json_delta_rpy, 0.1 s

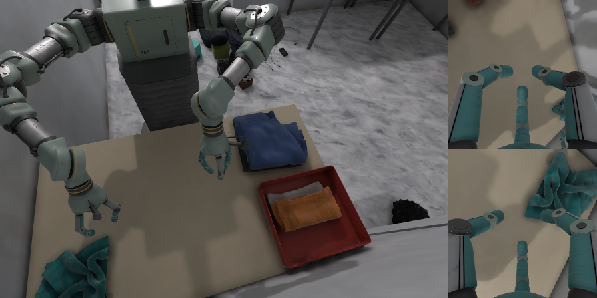R 699 -279 165, 44 -8 -90, -8 -100 4, 60, tips 0 -38 146, 33 19 147, -33 19 147. L 655 111 229, 47 0 -88, 88 -1 47, 32, tips 0 24 146, 21 -12 146, -21 -12 146. Base. Camera 890 29 897, -41 16 -90, 27 96 5

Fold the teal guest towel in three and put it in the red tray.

{"right": {"position": {"x": 2.9, "y": -7.2, "z": -4.3}, "rotation": {"roll": -2.0, "pitch": 0.3, "yaw": 3.8}}}
